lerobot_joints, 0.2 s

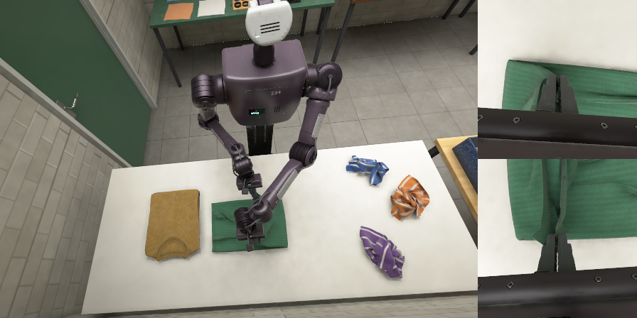R joints -21 10 -28 127 15 -83 17, 365 -76 969, 31 17 -94, -1 -98 -18, 2. L joints 45 -14 -46 50 -33 -84 76, 581 -93 964, 31 15 -94, 0 -99 -16, 3. Torso joints 880. Base. Camera 702 -83 2014, -45 -4 -89, 7 99 -9
{"right_j1.pos": -20.5, "right_j2.pos": 10.4, "right_j3.pos": -28.3, "right_j4.pos": 127.2, "right_j5.pos": 14.8, "right_j6.pos": -83.4, "right_j7.pos": 16.8, "right_grip.pos": 2, "left_j1.pos": 44.9, "left_j2.pos": -14.4, "left_j3.pos": -46.0, "left_j4.pos": 49.7, "left_j5.pos": -32.9, "left_j6.pos": -83.7, "left_j7.pos": 75.9, "left_grip.pos": 3, "t1.pos": 879.7, "forward.pos": 0.0, "left.pos": 0.0, "turn_left.pos": 0.0}

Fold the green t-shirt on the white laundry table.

{"right_j1.pos": -20.6, "right_j2.pos": 10.3, "right_j3.pos": -28.2, "right_j4.pos": 127.3, "right_j5.pos": 14.7, "right_j6.pos": -83.3, "right_j7.pos": 16.7, "right_grip.pos": 0, "left_j1.pos": 44.9, "left_j2.pos": -14.4, "left_j3.pos": -46.1, "left_j4.pos": 49.7, "left_j5.pos": -32.9, "left_j6.pos": -83.8, "left_j7.pos": 76.0, "left_grip.pos": 1, "t1.pos": 879.7, "forward.pos": 0.0, "left.pos": -0.2, "turn_left.pos": 0.0}
